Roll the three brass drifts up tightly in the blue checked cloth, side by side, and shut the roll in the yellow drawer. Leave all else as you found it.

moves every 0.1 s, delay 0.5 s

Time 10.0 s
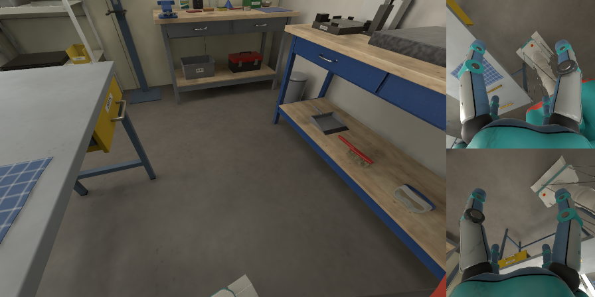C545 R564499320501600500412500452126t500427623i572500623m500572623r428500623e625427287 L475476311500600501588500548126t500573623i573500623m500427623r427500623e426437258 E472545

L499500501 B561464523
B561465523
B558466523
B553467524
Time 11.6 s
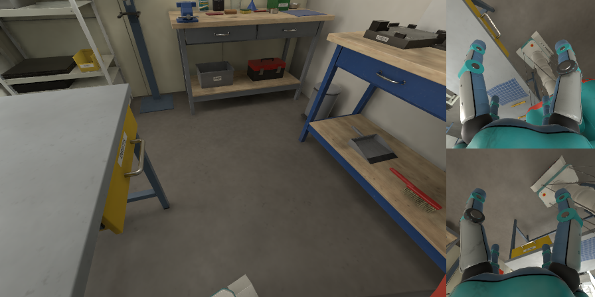C545 R564499320501600499412500453126t500427623i572500623m500572623r428500623e626427286 L474477311500600500588500548126t500573623i573500623m500427623r427500623e426436260 E472545

R498499501 B500477559
B501478569
L500499499 B502480572
B503482576
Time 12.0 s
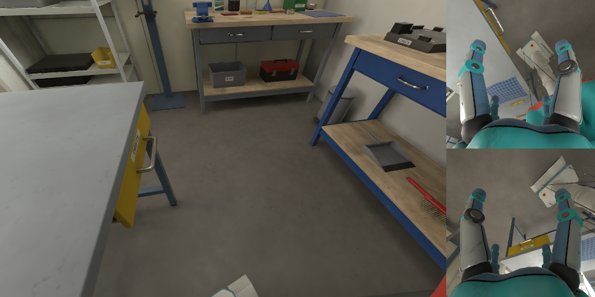C545 R564499320501600499412500453126t500427623i572500623m500572623r428500623e626427285 L475477311500600500588500548126t500573623i573500623m500427623r427500623e426437260 E472545

B504484584
L499499500 B504486588
B505489590
R499499499 B505492590
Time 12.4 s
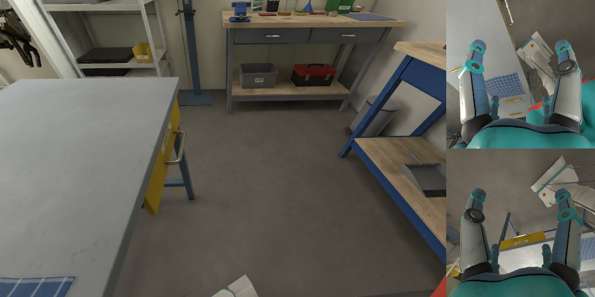C545 R564499320501600499412500453126t500427623i572500623m500572623r428500623e626426285 L474477311500600500588500548126t500573623i573500623m500427623r427500623e426437261 E472545

B506495590
B507498588
B508500587
B509502584
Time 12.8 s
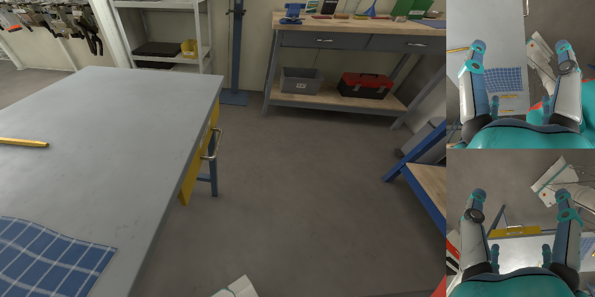C545 R564499320501600499412500453126t500427623i572500623m500572623r428500623e627426283 L474477310500600500588500548126t500573623i573500623m500427623r427500623e426436261 E472545

B509505580
B509507575
B508509568
B508511560
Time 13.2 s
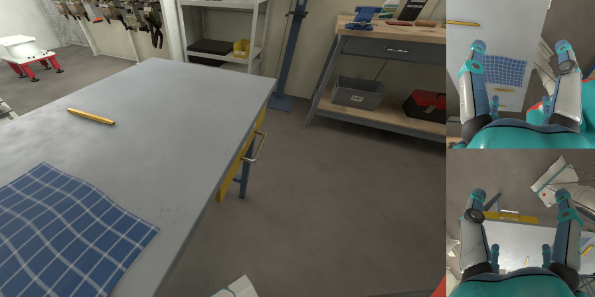C545 R563499320501600499412500453126t500427623i572500623m500572623r428500623e627426283 L474477310500600500588500548126t500573623i573500623m500427623r427500623e426436261 E472545

B507513552
R500499500 B506515540
R501499499 B505517534
B503519526
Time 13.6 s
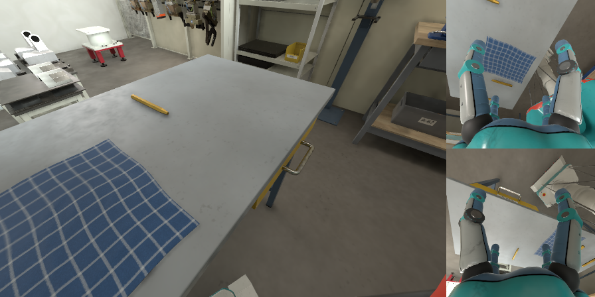C545 R564499320501600499412501453126t500427623i572500623m500572623r428500623e626426284 L474477310500600500588500548126t500573623i573500623m500427623r427500623e426436261 E472545

B500520518
B498521514
R503498497 B497522513
hold
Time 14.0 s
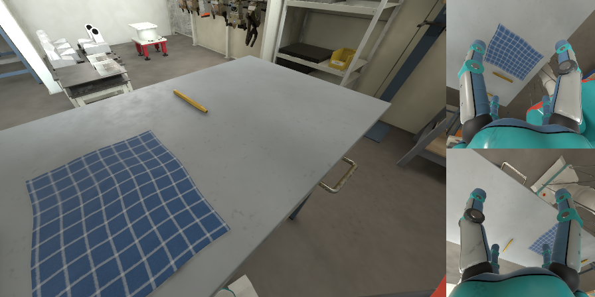C545 R564499320501600499412501453126t500427623i572500623m500572623r428500623e626426285 L474477310500600500588500548126t500573623i573500623m500427623r427500623e426436260 E472545

hold
hold
hold
B500500499 E507500
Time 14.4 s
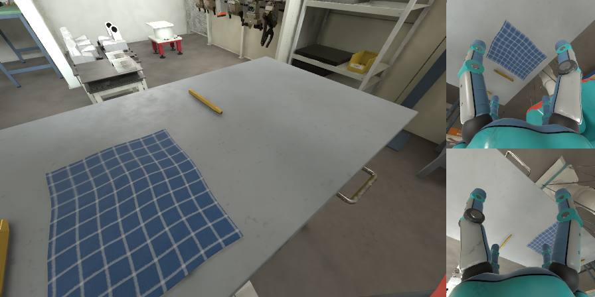C545 R564499320501600499412501453126t500427623i572500623m500572623r428500623e625426286 L474477310500600500588500548126t500573623i573500623m500427623r427500623e425436259 E472545

E529500
R501499499 L501499500 E561500
L501498498 E590500
E605500
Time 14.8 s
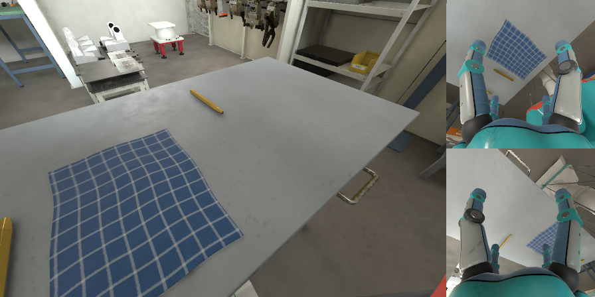C545 R564499320501600499412501453126t500427623i572500623m500572623r428500623e625426287 L474477310500600500588500548126t500573623i573500623m500427623r427500623e425436259 E472545

E599500
E575500
R500499500
hold
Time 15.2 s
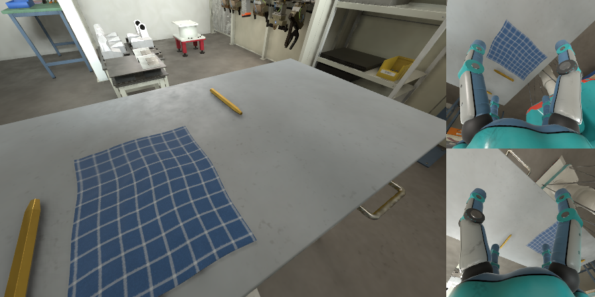C545 R577499309501600499406501467126t500427623i572500623m500572623r428500623e633427267 L487477314500600500594500533126t500573623i573500623m500427623r427500623e431436270 E481545

hold
hold
hold
hold
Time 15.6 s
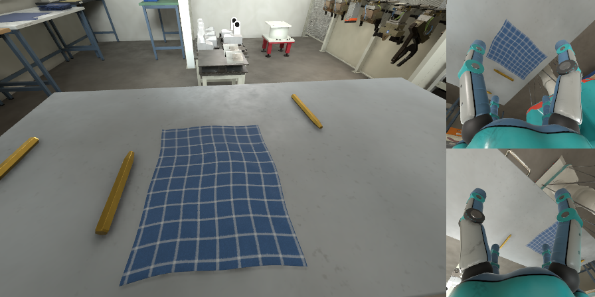C545 R603499273500600499400501506126t500427623i572500623m500572623r428500623e637427213 L521477313500600500600500494126t500573623i573500623m500427623r427500623e452436295 E504545

hold
B500500504
L500499499 B500500517
B500500532
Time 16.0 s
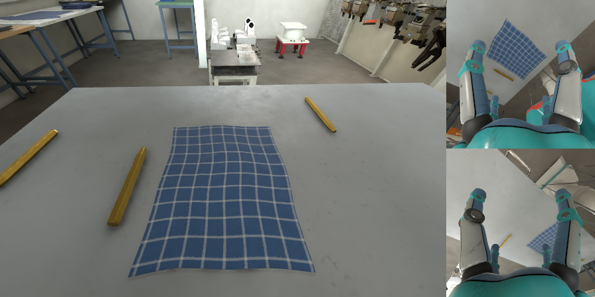C545 R604499270500600499400501510126t500427623i572500623m500572623r428500623e636427208 L524477312500600500600500490126t500573623i573500623m500427623r427500623e455436297 E506545

R499499500 L499499499 B500501538
R499499501 B500502531
B500503517
R501499498
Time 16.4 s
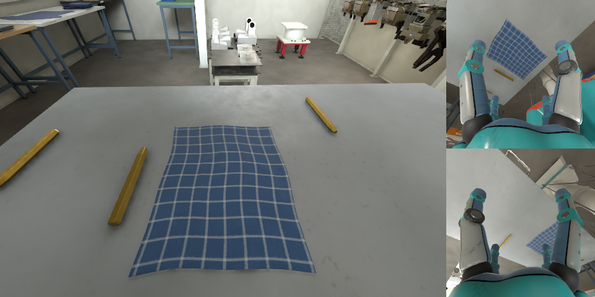C545 R604499270500600499400501510126t500427623i572500623m500572623r428500623e636427207 L524477312500600500600500490126t500573623i573500623m500427623r427500623e455436297 E506545

hold
hold
hold
hold
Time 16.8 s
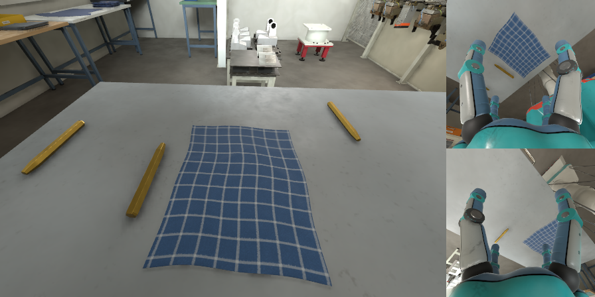C545 R604499270500600499400501510126t500427623i572500623m500572623r428500623e636426207 L524477312500600500600500490126t500573623i573500623m500427623r427500623e455436297 E506545

hold
hold
hold
hold
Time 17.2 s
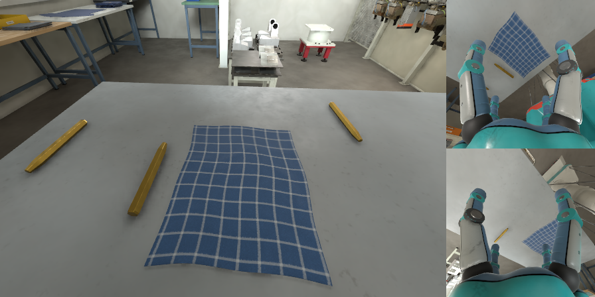C545 R604499270500600499400501510126t500427623i572500623m500572623r428500623e636427209 L524477312500600500600500490126t500573623i573500623m500427623r427500623e455436297 E506545

R506514495500492500500t500504500i496500500m500496500r504500500 L482511502500497500500t500496500i496500500m500504500r504500500 B500500500
R511529491500484500500t500512500i488500500m500488500r512500500 L463522504500493500500t500488500i488500500m500512500r512500500
R511534490501482500500 L456526505500492500500t500488500i488500500m500512500r512500500
R511533490501482499500t500510499i490500499m500490499r510500499 L456526504500492500500t500490500i489500500m500511500r511500500
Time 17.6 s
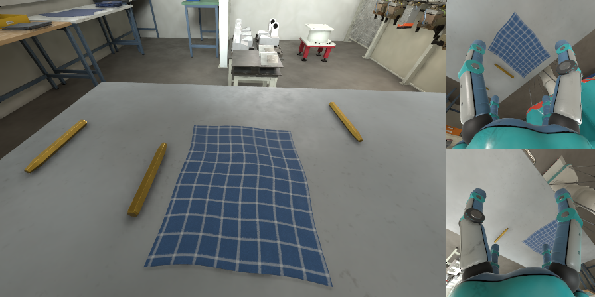C545 R604499270500600499400501510126t500427623i572500623m500572623r428500623e636427209 L524477312500600500600500490126t500573623i573500623m500427623r427500623e455436297 E506545

R512533489500481499500t500507499i490500499m500490499r510500499 L457526503500492500500t500493500i489500500m500511500r511500500
R513535489500481500500t500506500i489500500m500489500r511500500 L458526504500493500500t500495500i489500500m500511500r511500500
R512534490501482500500t500505500i488500500m500488500r512500500 L458526505499493500500t500495500i489500500m500511500r511500500
R511533490500481500500t500505500i487500500m500487500r513500500 L457526504499492501500t500495500i489500500m500511500r511500500
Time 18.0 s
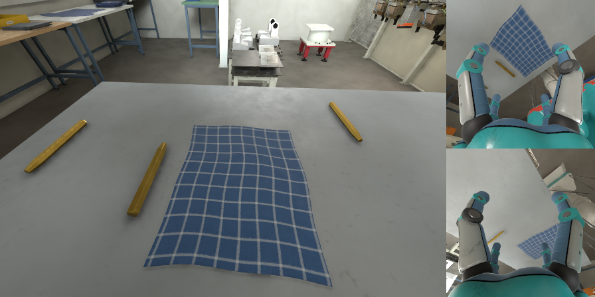C545 R607508267500600499400500494116t500435624i565500624m500565624r435500624e639432207 L514483313500600501600500497116t500565624i565500624m500435624r435500624e446439300 E506545

R509530493500481500500t500507500i488500500m500488500r512500500 L457526504500492501500t500493500i489500500m500511500r511500500
R508528497501482499500t500508500i488500500m500488500r512500500 L458526504500492500500t500492500i488500500m500512500r512500500
R505525502501482499500t500509500i495500500m500495500r505500500 L458525504500493500500t500491500i494500500m500506500r506500500
R502521507500482500500t500509500i495500500m500495500r505500500 L457526504500493500500t500491500i495500500m500505500r505500500
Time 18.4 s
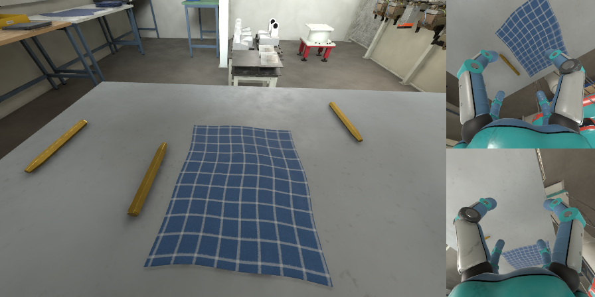C545 R612524263500600499406500466094t500445623i552500623m500552623r448500623e640433207 L495496315501600501600499508094t500556624i552500624m500448624r448500623e426445303 E506545

R499518512500482500500t500511500i497500500m500497500r503500500 L457526504500492500500t500490500i496500500m500504500r504500500
R496515517501482500500t500506499i489500498m500489498r511500498 L458525504500492500500t500497499i493500498m500507498r507500498
R493512523500482499500t500502500i498500500m500498500r502500500 L458526505500492500500t500489497i480500494m500520494r520500494
R490509528500481499500t500504500i494500499m500494499r506500499 L457527505500493500500t500497499i496500499m500504499r504500499
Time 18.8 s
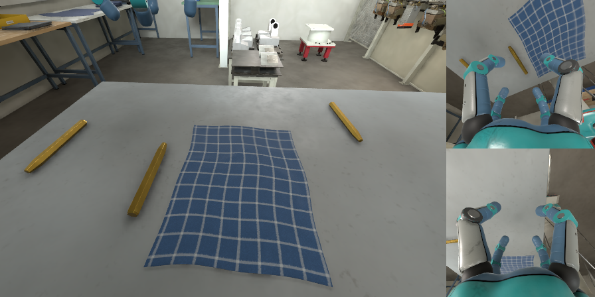C545 R616537261500600500419500441072t500453623i539500623m500539623r461500623e644442208 L476508317500600500598500520073t500547624i539500624m500461624r461500624e408451300 E506545

R487506532500481500500t500502501i503500501m500503501r497500501 L458526505500493500500t500489498i490500497m500510497r510500497e475506482
R485504535500482500500 L458526504500492501500t500501502i510500503m500490503r490500503
R485502536501482500500 L458525504500492501500t500502501
R485502536501482500500i502500500m500502500r498500500 L457526504500492500500
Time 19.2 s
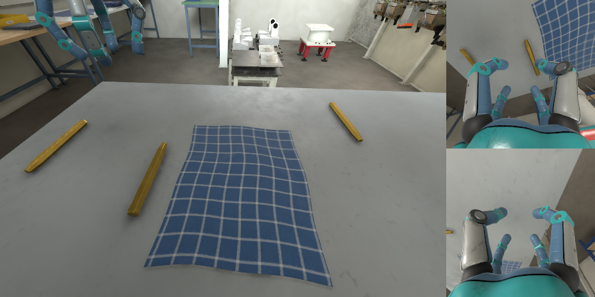C545 R615546268500600500439500421056t500463623i532500622m500532622r468500622e649461209 L457520320500600500595499532058t500538623i533500623m500467623r467500623e392457294 E506545

R484503536500482500500 L457526505500493500500
R484503537500481500500 L457526504500493500500
R484502536501481500500 L458526504500492500500
R485502536501482500500 L458526504500492500500
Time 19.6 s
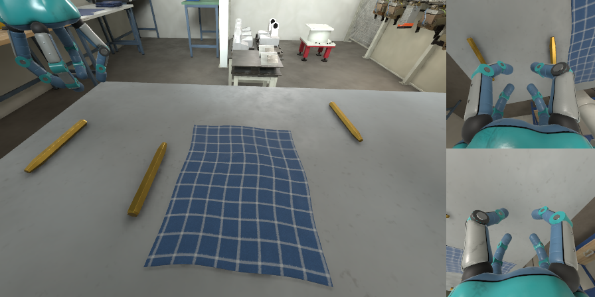C545 R609549283500600500464500407055t500465623i533500623m500533623r467500623e648480220 L439532322500600500590500543046t500531622i528500622m500472622r472500622e380460286 E506545

R485503536501482500500 L457525504500492500500
R484503536501482500500 L460523504501493500500
R484503536501482500500 L476514502501496500500
R485503537501481500500 L492504500
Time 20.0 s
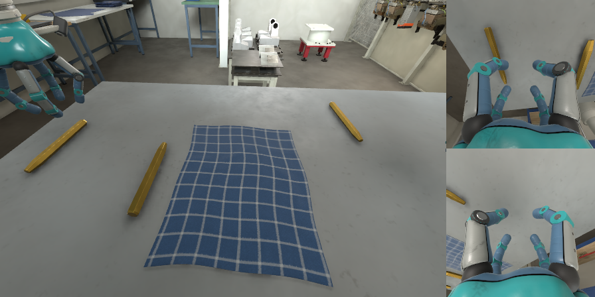C545 R602550299500600499493499400056t500465623i534500623m500534623r466500623e642490236 L420544324500600500585500553056t500535623i534500623m500466623r466500623e372464277 E506545

R485503536501481500500
R484502536501482500500
R484502536501482500500
R484502536501481500500
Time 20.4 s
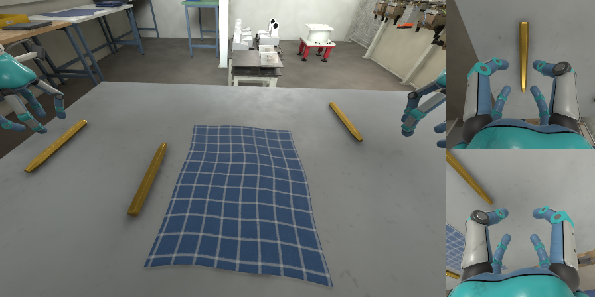C545 R595552315500600500521500402056t500465623i534500623m500534623r466500623e634494251 L402555326500600500579500562056t500535623i535500623m500465623r465500623e368468272 E506545

R484503536501481500500
R485503534501483500500
R491501520501490499500
R498499506
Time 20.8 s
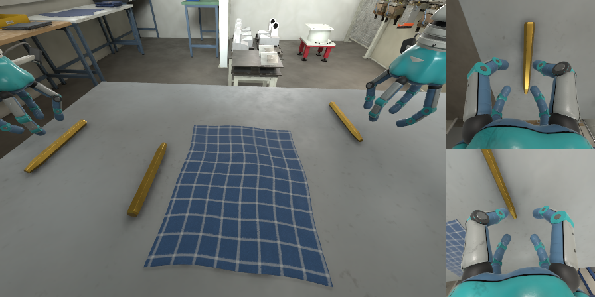C545 R588554332500600500548500412056t500465623i534500623m500534623r466500623e622495265 L402556326500600500578500562056t500535623i535500623m500465623r465500623e367468271 E506545

R502498499500499500500
R501498499
hold
hold
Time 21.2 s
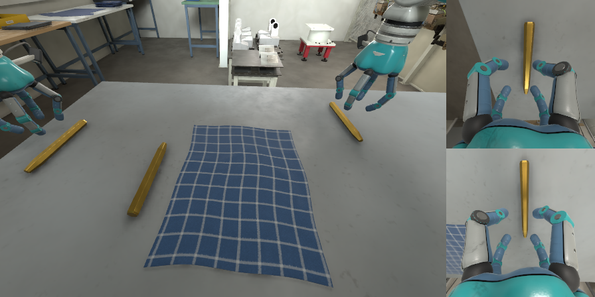C545 R581556347500600500569500427056t500465623i534500623m500534623r466500623e606493278 L402556326500600500578500562056t500535623i535500623m500465623r465500623e367468271 E506545

hold
hold
R500498498 L500498499
R500497497 L500497498
